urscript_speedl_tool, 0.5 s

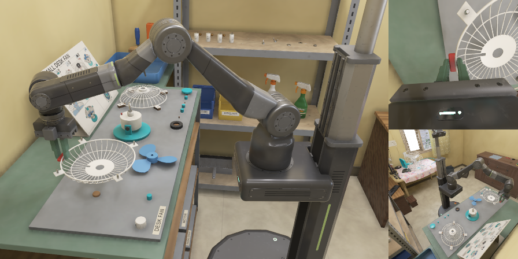R -400 608 876, 3 100 -1, 99 -3 -11, 17. Base. Camera 1578, 1 51 86, 100 -1 0

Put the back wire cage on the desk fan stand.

speedl(in_tool([0.207, 0.011, -0.090, -0.02, 0.00, -0.01]), a=5)
rq_move(255)
set_base([0.000, 0.000, 0.000])
